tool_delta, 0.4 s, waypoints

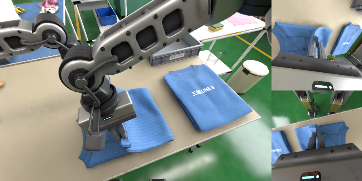R -41 338 106, 20 96 -20, -93 12 -35, 7. L -115 336 305, 37 92 13, 87 -39 29, 8. Base. Head 0 53. Camera 518, 0 80 60, 100 0 0

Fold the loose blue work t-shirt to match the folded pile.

R488542540500500500500 L500447529491500500499 B500500500
